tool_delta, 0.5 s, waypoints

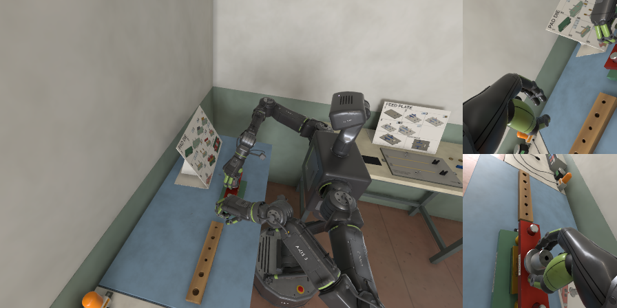R 57 791 691, 2 100 -1, -66 0 -75, 45, tips 14 17 124, 24 77 125, 5 77 125, -10 42 57, -22 41 51. L 15 656 412, -44 90 -2, 69 32 -65, 24, tips 15 -27 124, 24 -66 125, 6 -67 125, -10 -41 66, -21 -39 60. Base. Camera 1758, 4 66 75, 100 -6 0

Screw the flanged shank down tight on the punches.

R500500501500499559486t505538488i498480495m500481494r500500500l500500500 L500499499500500500501t500500500i500500500m500499500r500500499l500500500 B500500500
